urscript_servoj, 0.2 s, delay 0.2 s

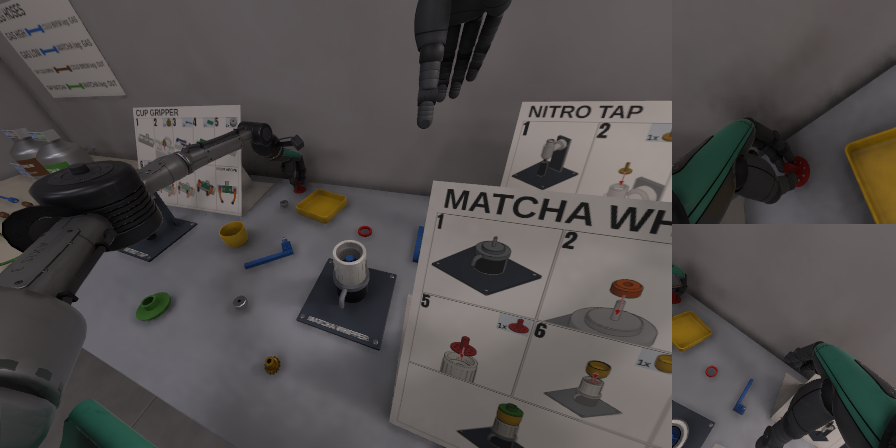R joints 122 11 -65 87 -111 109 -112, 513 45 1131, 0 0 -100, 100 0 0, 96, tips 15 -12 123, 21 106 124, 4 106 125, -13 107 122, -28 104 102. L joints 105 47 -96 49 91 -49 4, 736 416 848, 1 0 -100, -100 -1 -1, 9, tips 15 -34 124, 23 -62 126, 6 -54 125, -10 -40 67, -22 -39 60. Torso joints 154. Base. Head 22 27. Camera 193 34 1202, 69 33 -64, 36 -93 -9
servoj([2.1231, 0.1918, -1.1260, 1.5197, -1.9436, 1.9086, -1.9536]) # right
rq_move(0) # right
set_thumb([0.015, -0.012, 0.123]) # right
set_index([0.021, 0.106, 0.124]) # right
set_middle([0.004, 0.106, 0.125]) # right
set_ring([-0.013, 0.107, 0.122]) # right
set_little([-0.028, 0.104, 0.102]) # right
servoj([1.8277, 0.8152, -1.6687, 0.8569, 1.5957, -0.8572, 0.0669]) # left
rq_move(230) # left
set_thumb([0.015, -0.034, 0.124]) # left
set_index([0.023, -0.062, 0.126]) # left
set_middle([0.006, -0.054, 0.125]) # left
set_ring([-0.010, -0.040, 0.067]) # left
set_little([-0.022, -0.039, 0.060]) # left
set_torso([0.154])
set_base([0.000, 0.000, 0.0000])
set_head([0.3832, 0.4702])

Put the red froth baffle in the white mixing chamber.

servoj([1.8325, 0.8193, -1.6688, 0.8647, 1.5926, -0.8614, 0.0714]) # left
rq_move(253) # left
set_thumb([0.015, -0.040, 0.124]) # left
set_index([0.023, -0.056, 0.125]) # left
set_middle([0.006, -0.051, 0.125]) # left
set_ring([-0.010, -0.041, 0.066]) # left
set_little([-0.021, -0.039, 0.060]) # left
set_base([0.000, 0.000, 0.0001])
